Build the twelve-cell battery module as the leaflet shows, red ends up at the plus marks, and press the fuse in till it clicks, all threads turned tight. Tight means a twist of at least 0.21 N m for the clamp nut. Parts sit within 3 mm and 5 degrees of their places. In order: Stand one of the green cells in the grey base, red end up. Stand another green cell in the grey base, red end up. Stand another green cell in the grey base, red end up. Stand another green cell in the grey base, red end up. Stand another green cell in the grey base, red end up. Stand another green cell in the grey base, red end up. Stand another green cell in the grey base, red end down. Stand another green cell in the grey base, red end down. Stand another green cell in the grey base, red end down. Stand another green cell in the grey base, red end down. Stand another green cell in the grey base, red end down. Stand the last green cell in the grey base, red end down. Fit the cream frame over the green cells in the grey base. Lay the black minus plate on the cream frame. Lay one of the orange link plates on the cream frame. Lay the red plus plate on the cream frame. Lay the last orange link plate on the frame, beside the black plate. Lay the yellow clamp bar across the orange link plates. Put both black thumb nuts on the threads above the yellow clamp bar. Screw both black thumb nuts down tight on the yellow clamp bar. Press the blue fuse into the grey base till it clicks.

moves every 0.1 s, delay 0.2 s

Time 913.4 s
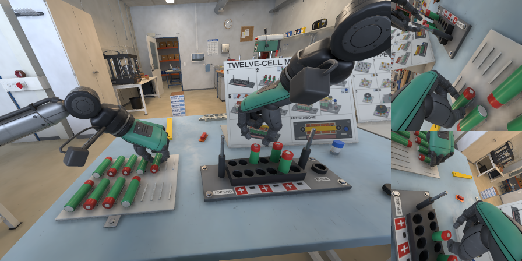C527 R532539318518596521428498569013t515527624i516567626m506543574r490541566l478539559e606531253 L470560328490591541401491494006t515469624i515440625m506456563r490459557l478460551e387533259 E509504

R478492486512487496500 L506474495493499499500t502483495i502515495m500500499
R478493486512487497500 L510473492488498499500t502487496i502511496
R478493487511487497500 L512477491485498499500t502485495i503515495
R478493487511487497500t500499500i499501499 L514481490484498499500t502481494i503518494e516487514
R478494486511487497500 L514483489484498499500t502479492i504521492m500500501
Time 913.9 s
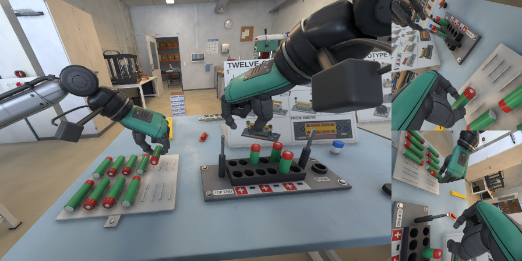C527 R522530312516589543415490552013t515527624i516567626m506543574r490541566l478539559e605529254 L472551325490594532401492494007t515469624i515439625m506455562r490457556l478458550e390530263 E509504

R478494486512487497500 L513483489484497498500t502477491i504523490
R478494487512487497500 L513484489483497498500t503474490i504526489
R478493487511487497500t500499500e497497502 L514484489483498499500t503473489i501527488
R479493487511487497500 L514485490484498499500t505473489
R479493487512487497500 L513485489484497498500t506473489
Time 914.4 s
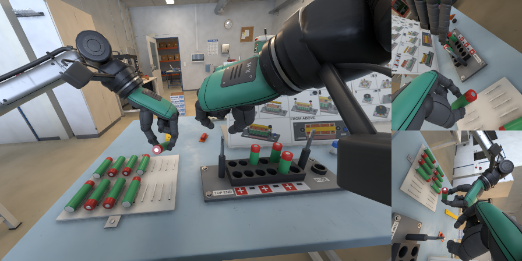C526 R509527306508576564405487527015t515526624i515568625m506543574r490541566l478539559e603530256 L479542319492600501401493491006t514468624i520439626m506455563r490457556l478458550e399525270 E509504

R479494487512487497500 L512485490484497498500
R478493487511487497500 L512486491485498499500
R479494488511488497500 L510489493488499499500
R481495490510489498500i500501500 L506493494492499499500
R486501497507491498500 L502496497496499500500
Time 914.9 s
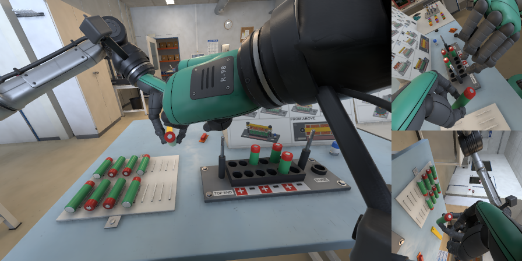C526 R497523300494561579401490500016t515525624i515568625m506543574r490541566l478539559e601529258 L487534312496596471401492489006t516468624i516439625m506455563r490457556l478458550e408522276 E509504

R491506504505495499500
R495505505502498500500
hold
R500500499
hold
